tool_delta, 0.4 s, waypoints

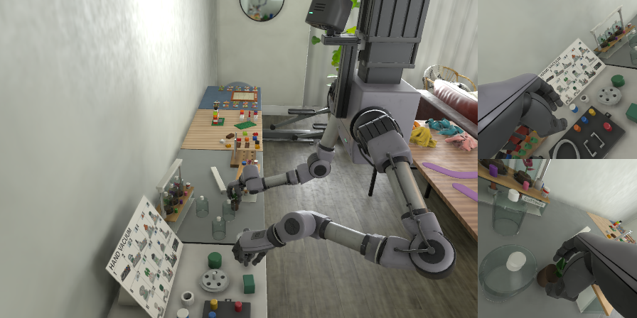R -9 1032 1528, 0 100 0, -61 0 80, 44, tips 15 18 124, 23 77 125, 5 77 125, -11 40 66, -27 38 59. L 38 770 820, -16 99 5, 94 17 -30, 23, tips 15 -28 124, 22 -66 125, 5 -66 125, -11 -40 66, -27 -38 60. Base. Camera 1092, 1 46 89, 100 -1 0

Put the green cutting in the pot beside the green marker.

R501500511500500500489t500505500i500494500m500494500r500500499l500500499 L500500500500500500501t500500500i500501500m500500500r500500500l500500500 B500500500
